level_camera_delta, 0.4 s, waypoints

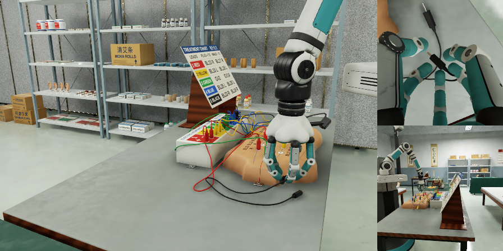R 232 314 679, 0 100 0, -61 0 -79, 39, tips 0 -41 146, 20 -6 146, 12 18 147, -12 17 147, -20 -7 147. Base. Camera 395, 0 27 96, 100 1 0

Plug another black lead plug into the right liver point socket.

R437508434500500500499t500500500i500500500m500500500r499501500l500500500 B500500500
